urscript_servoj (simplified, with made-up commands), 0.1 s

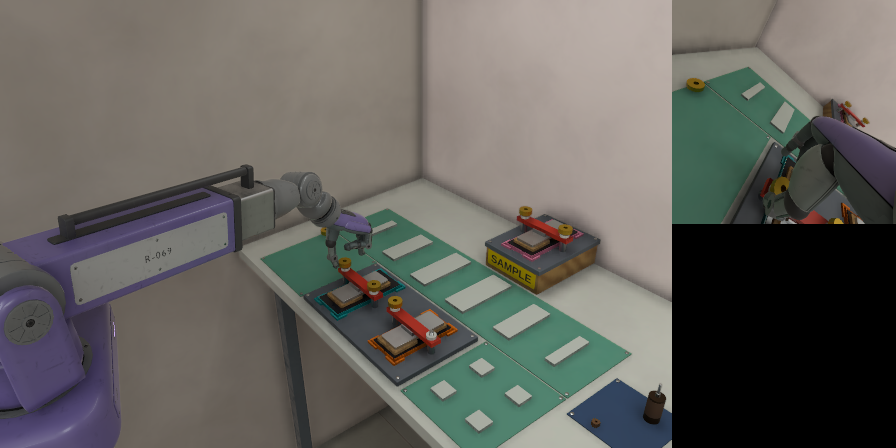R joints -30 81 64 -13 -46 22, 622 308 66, 0 0 -100, 97 24 0, 32, tips 12 9 123, 15 77 123, 7 36 86, -9 32 78, -18 32 71. Torso joints 703. Base. Camera 274 -714 766, 26 83 -50, 94 -34 -7
servoj([-0.5174, 1.4173, 0.064, -0.2329, -0.8039, 0.3890])
rq_move(166)
set_thumb([0.012, 0.009, 0.123])
set_index([0.015, 0.077, 0.123])
set_middle([0.007, 0.036, 0.086])
set_ring([-0.009, 0.032, 0.078])
set_little([-0.018, 0.032, 0.071])
set_torso([0.703])
set_base([0.000, 0.000, 0.0000])

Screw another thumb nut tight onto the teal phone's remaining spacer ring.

servoj([-0.5125, 1.4197, 0.078, -0.2291, -0.8036, 0.3835])
rq_move(187)
set_thumb([0.017, 0.017, 0.122])
set_index([0.015, 0.076, 0.123])
set_middle([0.006, 0.036, 0.087])
set_ring([-0.009, 0.031, 0.078])
set_little([-0.018, 0.033, 0.070])
